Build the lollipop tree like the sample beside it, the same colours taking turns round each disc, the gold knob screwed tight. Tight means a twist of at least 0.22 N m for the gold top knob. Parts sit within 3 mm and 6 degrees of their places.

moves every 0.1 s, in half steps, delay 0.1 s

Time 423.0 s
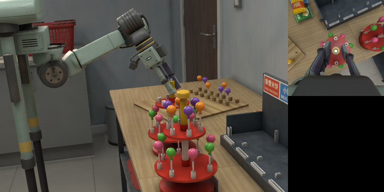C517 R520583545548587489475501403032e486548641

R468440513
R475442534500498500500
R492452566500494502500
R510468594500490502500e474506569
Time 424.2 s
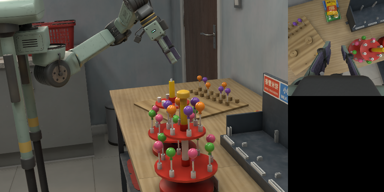C517 R525568592550587496490501400032e468551674

R538512603500490500500
R538514603502488500500
R539516607502488500500
R541518607500488500500
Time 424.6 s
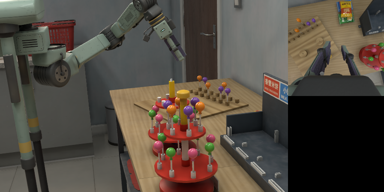C517 R533571615550587499498500400032e460558684

R540518605500490500500e472530529
R540518605500490500500
R538520601500488500500
R540522605502488500500
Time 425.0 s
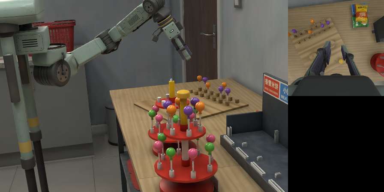C517 R541574637549587502505500400032e453564691

R540524603502490500500
R540524601500490498500
R539526599500488498500e495522507
R540528601502488498500
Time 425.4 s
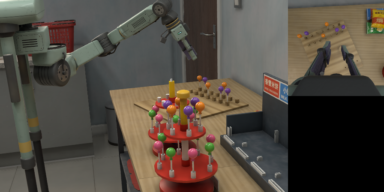C517 R550580659549587506513500401032e449567694

R542532601502490500500
R542534601500490500500
R541536599500490498500
R539542597500490498500
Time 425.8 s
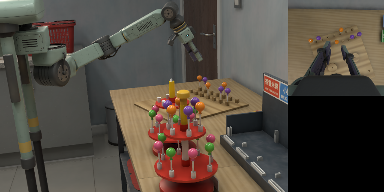C517 R558586680548587510520500402032e449571694

R539548595502490498500
R534554580502490498500
R527564561502492500500
R518562536
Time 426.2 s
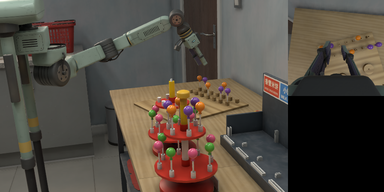C517 R566596700548587513527500404032e452574693

R508554515e502536502
R502534502e498528502
R502516498
hold
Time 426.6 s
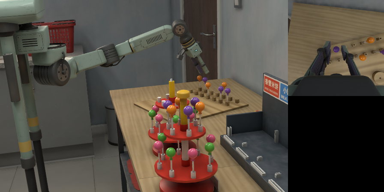C517 R568607705547587514529500404032e453580693

hold
R500500498
R500506498
R502520498500498498500
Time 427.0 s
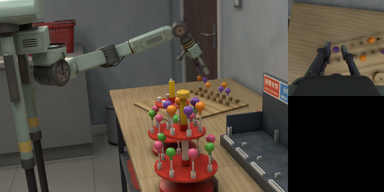C517 R568608705547587515529500404032e453581693

R504532497
R502540500
R500538500
R500532500
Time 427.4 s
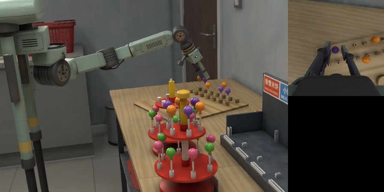C517 R569614705548586515530500404032e452584693

R500520500
R498510500
hold
R500500500
